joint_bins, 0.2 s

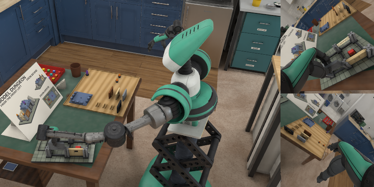R joints 15 55 43 139 81 -113 18, 336 -341 316, 1 0 -100, 98 20 1, 96, tips 15 -12 123, 21 106 124, 4 106 125, -13 107 122, -28 104 102. L joints 79 58 -63 43 114 -82 -85, 568 481 121, 4 0 -100, -45 90 -2, 5, tips 15 -37 124, 25 -56 125, 6 -57 125, -10 -43 56, -22 -42 51. Torso joints 220. Base. Camera -204 1206 1255, 30 -72 -62, -91 -42 4

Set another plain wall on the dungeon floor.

128 128 128 128 128 128 128 255 128 128 128 128 128 128 128 128 128 128 128 128 128 128 128 125 126 129 124 128 130 124 0 128 128 128 128 128 128 128 128 128 128 128 128 128 128 128 128 128 128 128
